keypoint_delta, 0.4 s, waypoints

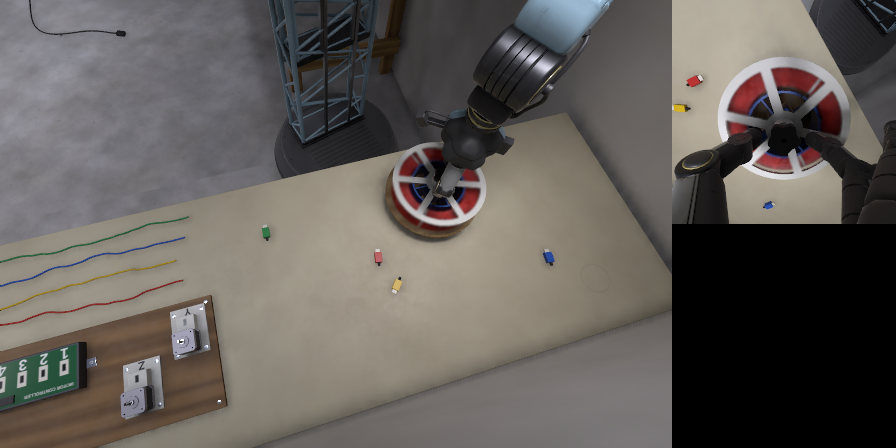R 246 598 343, 0 100 0, 40 0 92, 58, tips 0 -42 176, 30 124 157, 0 39 178, -30 124 157. Base. Camera 726, 2 94 35, 100 -2 0

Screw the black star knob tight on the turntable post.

R500500501553499495446500502t500500500i500500500m500499499r500500500 B500500500
